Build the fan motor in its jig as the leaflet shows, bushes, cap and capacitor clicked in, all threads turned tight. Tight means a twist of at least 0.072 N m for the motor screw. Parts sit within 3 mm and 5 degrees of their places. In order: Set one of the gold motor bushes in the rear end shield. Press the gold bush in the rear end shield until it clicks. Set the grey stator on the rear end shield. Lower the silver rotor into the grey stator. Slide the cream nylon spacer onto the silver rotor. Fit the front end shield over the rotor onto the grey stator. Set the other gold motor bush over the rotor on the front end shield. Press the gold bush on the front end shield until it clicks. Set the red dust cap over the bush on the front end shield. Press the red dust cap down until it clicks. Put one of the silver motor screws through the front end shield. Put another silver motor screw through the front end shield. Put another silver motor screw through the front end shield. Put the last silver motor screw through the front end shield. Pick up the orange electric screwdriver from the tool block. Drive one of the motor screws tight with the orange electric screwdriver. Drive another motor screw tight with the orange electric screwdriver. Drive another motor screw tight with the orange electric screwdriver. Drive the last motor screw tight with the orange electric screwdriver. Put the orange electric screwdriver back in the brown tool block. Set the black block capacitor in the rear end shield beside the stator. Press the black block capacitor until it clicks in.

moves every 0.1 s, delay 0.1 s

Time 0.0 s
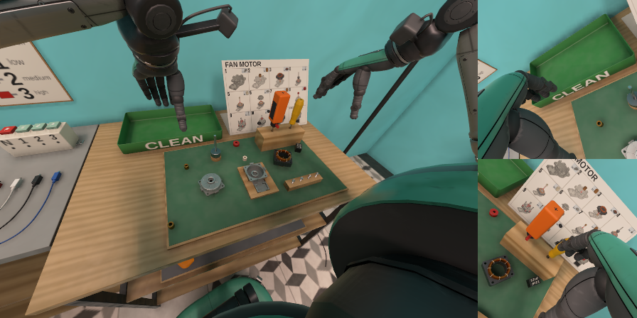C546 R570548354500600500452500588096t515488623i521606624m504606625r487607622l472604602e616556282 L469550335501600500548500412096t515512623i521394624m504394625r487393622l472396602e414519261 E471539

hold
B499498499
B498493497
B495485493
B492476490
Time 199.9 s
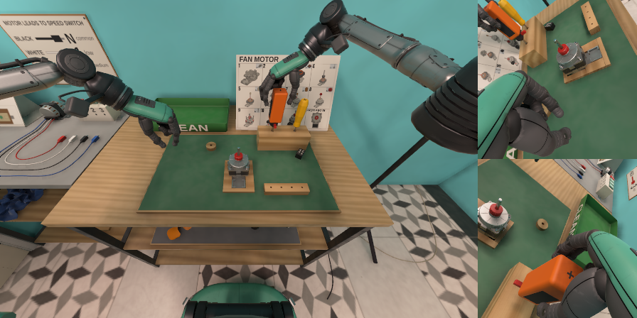C547 R534564375500600500400500501060t515510624i524584625m506585625r491540566l479539560e577526298 L452576337500600500403500475007t515469625i516438626m507456574r490460566l478461560e382525263 E500539

Rt500504500i500495500m500495500
Rt500504500i500495500m500495500
Rt500504500i500495500m500495500
Rt500504500i500495500m500495500
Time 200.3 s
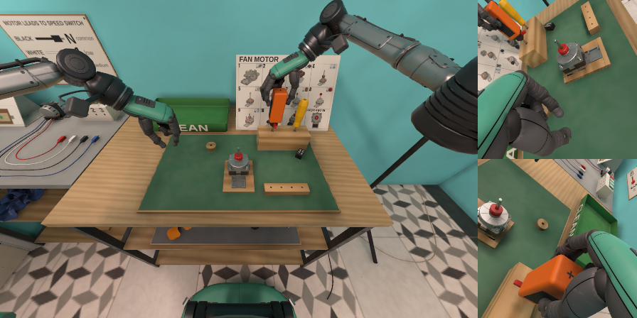C547 R534564375500600500400500502048t515515624i524578625m506578626r491540566l479539560e577526298 L452576337500600500403500475007t515469625i516438626m507456574r490460566l478461560e382525263 E500539

Rt499504500i500495500m500495500
Rt499504500i500495500m500495500
Rt500509498i499496499m500496498
Rt502527492i498487496m500488495r499500498l500500498
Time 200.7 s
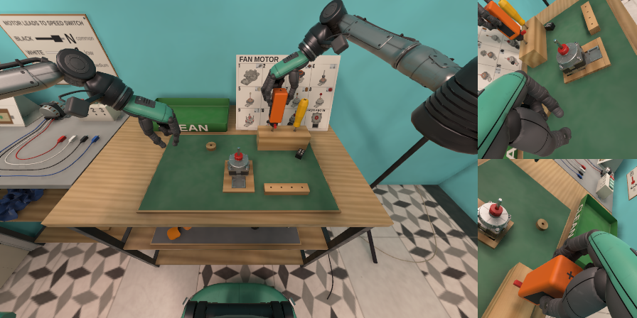C547 R534564375500600500400500502039t515518625i524572626m506572626r491540566l479539560e577526298 L452576337500600500403500475007t515469625i516438626m507456574r490460566l478461560e382525263 E500539

Rt503535488i498484495m500484493r500500497
Rt503533489m499485494r500500497l501500497
Rt503534489i498482495m499483494r500500497
Rr500500497l501501497
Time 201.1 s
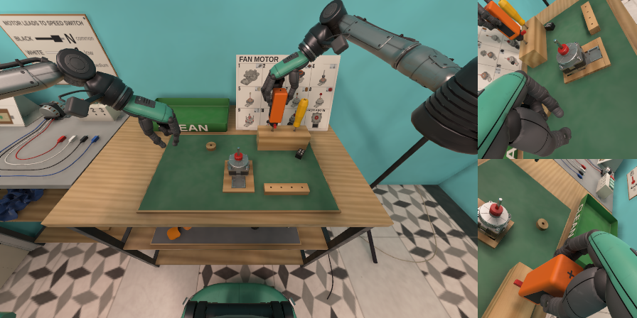C547 R534564375500600500400500502036t515521624i523572625m506572625r490540563l479539557e577526298 L452576337500600500403500475007t515469625i516438626m507456574r490460566l478461560e382525263 E500539

Rr500500497
hold
Rr500500497l500500498
R500494500
R500485500
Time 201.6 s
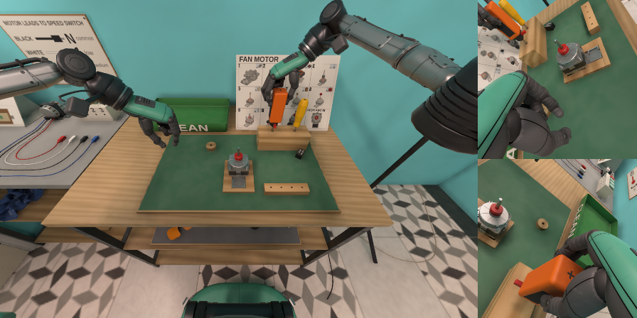C547 R534564375500600500400500502036t515521624i523572625m506572625r490540559l479540554e577526298 L452576337500600500403500475007t515469625i516438626m507456574r490460566l478461560e382525263 E500539

R500476500t504536487i499481495m500482494r499501498l500501499e494486499
R499473499t504540484i498479494m499480492l500501499
R499472499t505544481i498477493m499478491l500501499
R500473499t505546479i497475492m499477490r500502499l500501499
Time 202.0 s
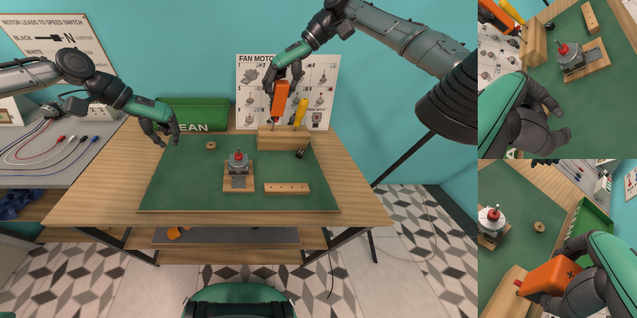C547 R534557375500600500400500501036t515521624i524571625m506572625r490541557l479541552e575522298 L452576336500600500403500475007t515469625i516438626m507456574r490460566l478461560e382525263 E500539

R499473498
R497475496500502499500t505545480
R491479490500504499500
R484487481500507500500
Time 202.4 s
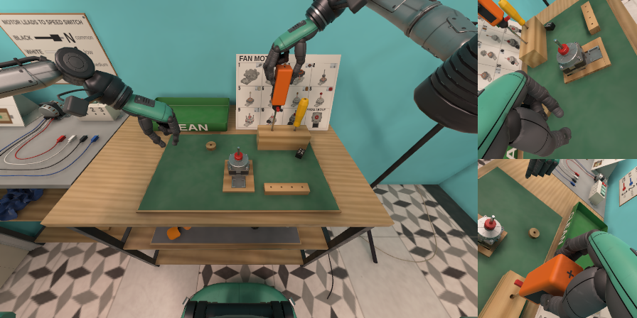C547 R533547374500600500400500502035t515521624i523572625m506572625r490543556l478542551e572517298 L452576336500600500403500475007t515469625i516438626m507456574r490460566l478461560e382525263 E500539

R478493474500508500500e538494486
R472497466500511500500e538493484
R465501459499513500500e533493483
R462505456499514501500e528494484
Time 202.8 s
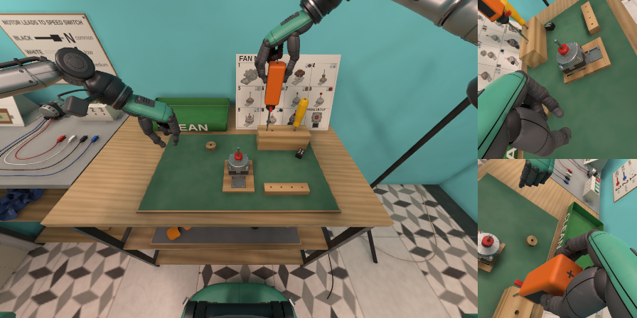C547 R526543367501600500401501511035t515521624i523572625m506572625r490543556l478542551e585514293 L452576336500600500403500475007t515469625i516438626m507456574r490460566l478461560e382525263 E500539

R463506458500513501500e519492487
R472511468500511501500e512494491
R482513479499507500500
R492510491499504500500
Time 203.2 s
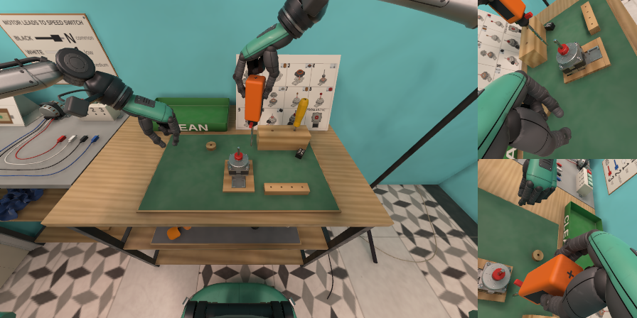C547 R511546349501600500405501531035t515521624i523572625m506572625r490543556l478542551e594512288 L452576337500600500403500475007t515469625i516438626m507456574r490460566l478461560e382525263 E500539

R497504497
hold
hold
hold
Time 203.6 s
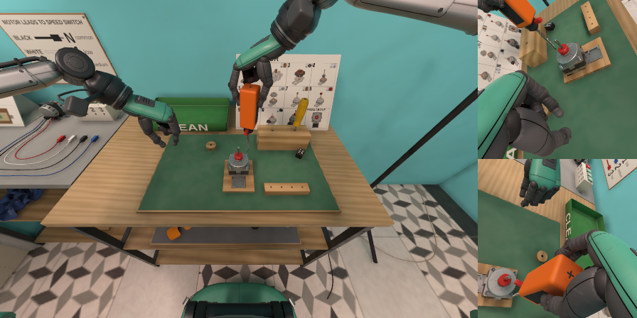C547 R508549347501600499406501535035t515521624i523572625m506572625r490543556l478542551e594512287 L452576336500600500403500475007t515469625i516438626m507456574r490460566l478461560e382525263 E500539

hold
R499500499
R499502499
R498503498
R499503498
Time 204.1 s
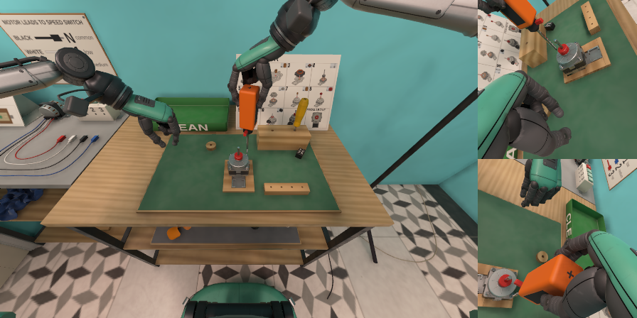C547 R508550347501600499406501534035t515521624i523572625m506572625r490543556l478542551e594512287 L452576336500600500403500475007t515469625i516438626m507456574r490460566l478461560e382525263 E500539

R499503498
R500502499
R500502500
R500502500
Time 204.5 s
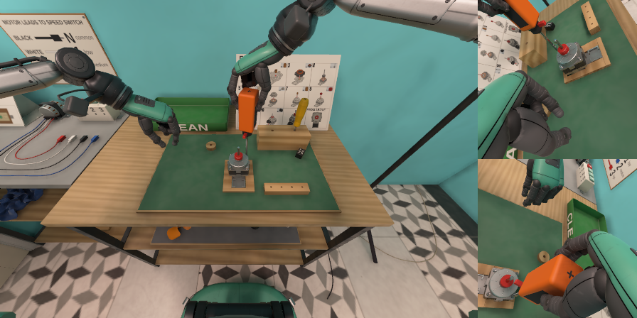C547 R508552346501600499406501535035t515521624i523572625m506572625r490543556l478542551e594513287 L452576336500600500403500475007t515469625i516438626m507456574r490460566l478461560e382525263 E500539

R500505500
R500508499
R501512499
R501515500
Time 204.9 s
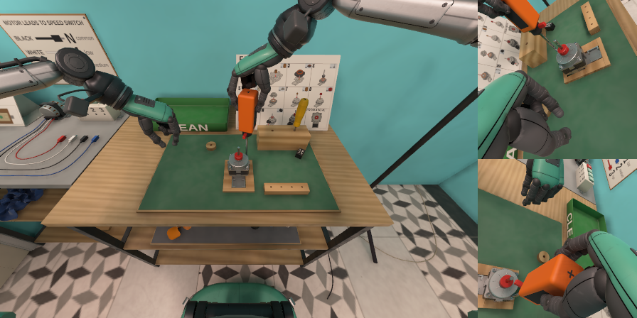C547 R507553347500600500406500535035t515521624i523572625m506572625r490543556l478542551e595513288 L452576337500600500403500475007t515469625i516438626m507456574r490460566l478461560e382525264 E500539

R501514501
R501514501
hold
R501514501
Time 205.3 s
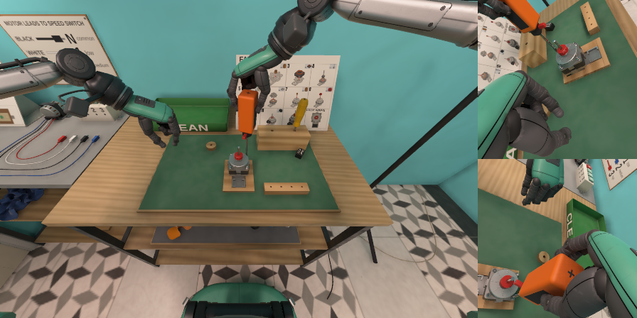C547 R507553347500600500406500535035t515521624i523572625m506572625r490543556l478542551e595514288 L452576337500600500403500475007t515469625i516438626m507456574r490460566l478461560e382525264 E500539

hold
hold
hold
hold
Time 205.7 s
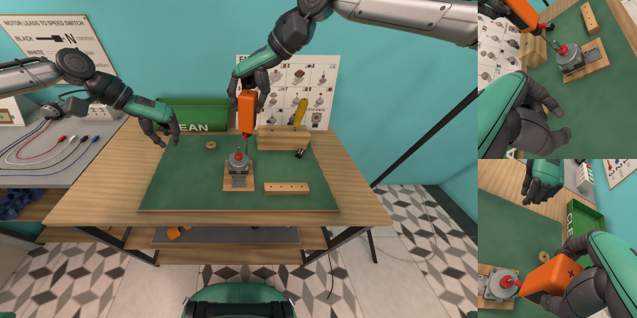C547 R507553347500600500406500535035t515521624i523572625m506572625r490543556l478542551e595514288 L452576337500600500403500475007t515469625i516438626m507456574r490460566l478461560e382525264 E500539

hold
hold
hold
hold
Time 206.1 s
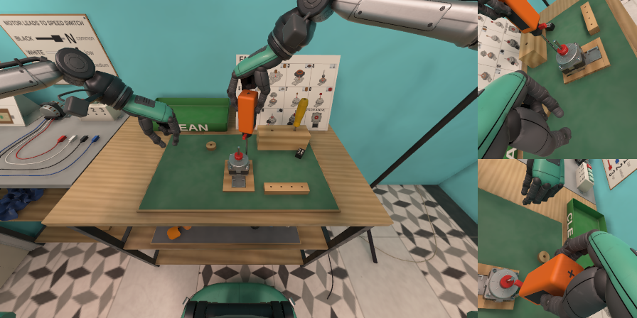C547 R507553347500600500406500535035t515521624i523572625m506572625r490543556l478542551e595514288 L452576337500600500403500475007t515469625i516438626m507456574r490460566l478461560e382525264 E500539

hold
hold
hold
hold
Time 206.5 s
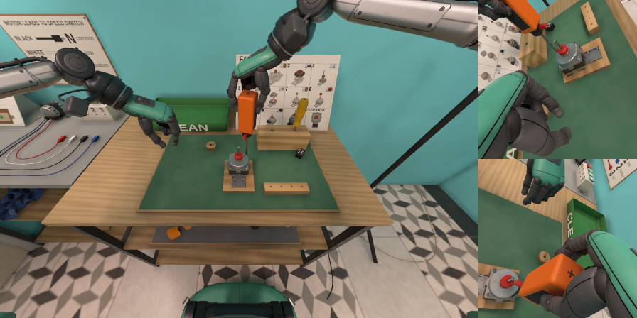C547 R507553347500600500406500535035t515521624i523572625m506572625r490543556l478542551e595514288 L452576337500600500403500475007t515469625i516438626m507456574r490460566l478461560e382525264 E500539

hold
hold
hold
hold
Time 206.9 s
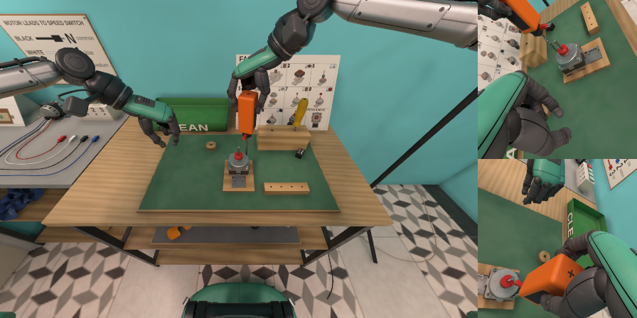C547 R507554347500600500406500535035t515521624i523572625m506572625r490543556l478542551e595514288 L452576337500600500403500475007t515469625i516438626m507456574r490460566l478461560e382525264 E500539

hold
hold
hold
hold
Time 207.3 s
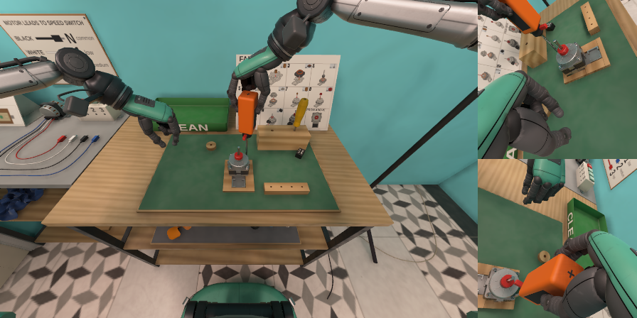C547 R507554347500600500406500535035t515521624i523572625m506572625r490543556l478542551e595514288 L452576337500600500403500475007t515469625i516438626m507456574r490460566l478461560e382525264 E500539

hold
Rt514546480i498479493m498474490
Rt519547480i497482494
Rt521547480
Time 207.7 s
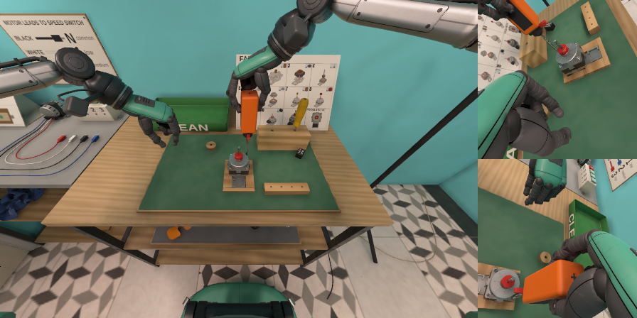C547 R507554347500600499406500533033t503521623i525566624m509573625r490544556l478542551e595514288 L452576337500600500403500475007t515469625i516438626m507456574r490460566l478461560e382525264 E500539

Rt522547479
Rt523547479
Rt524548479
R502507501
R502502501500501500500t525548477i496482493m496474489
R501498501500500500500
R501495501500499500500
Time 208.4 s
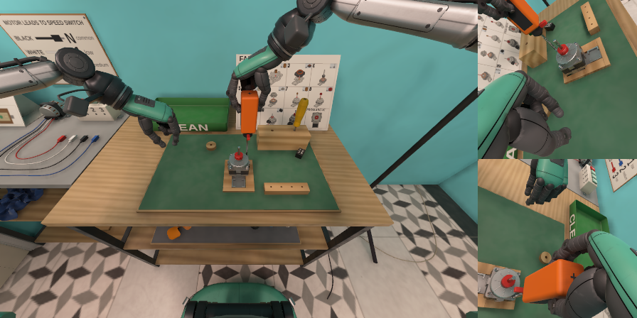C547 R507554346501600500405501531034t505521623i524567625m509573625r490543556l478542551e595514288 L452576337500600500403500475007t515469625i516438626m507456574r490460566l478461560e382525264 E500539

R501494501500496500500
R500494501500493500500e496499503
R500493501501490500500i497479493e495498503
R500493500501489500500
